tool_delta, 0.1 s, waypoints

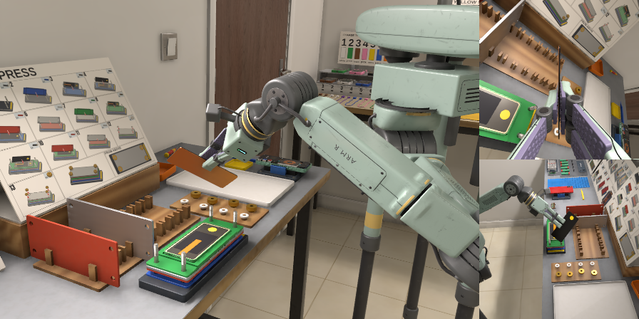R -47 281 852, -53 64 55, 13 -58 80, 1. Base. Camera 1306, 1 31 95, 100 -3 0

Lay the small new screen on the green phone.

R494483493492507489499 B500500500
